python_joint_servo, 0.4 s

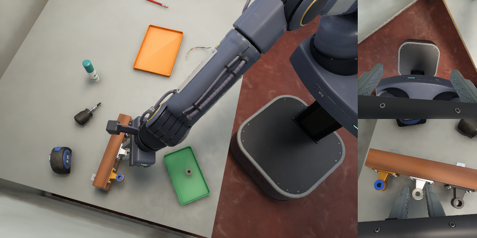R joints -6 65 -17 58 -36 37 58, 721 -276 74, 41 -29 -86, -58 -82 0, 25. L joints -45 18 -7 85 -13 90 40, 375 44 390, 0 0 -100, 0 -100 0, 110. Torso joints 536. Camera 731 -62 743, -24 -29 -93, -79 61 2
right.servo_j([-0.108, 1.127, -0.297, 1.018, -0.627, 0.640, 1.016])
right.gripper.move(0.025)
left.servo_j([-0.792, 0.307, -0.129, 1.490, -0.235, 1.568, 0.692])
left.gripper.move(0.110)
torso.move(0.536)

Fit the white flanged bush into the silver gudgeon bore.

right.servo_j([-0.114, 1.103, -0.294, 1.030, -0.625, 0.651, 1.008])
left.servo_j([-0.793, 0.306, -0.129, 1.491, -0.235, 1.568, 0.693])
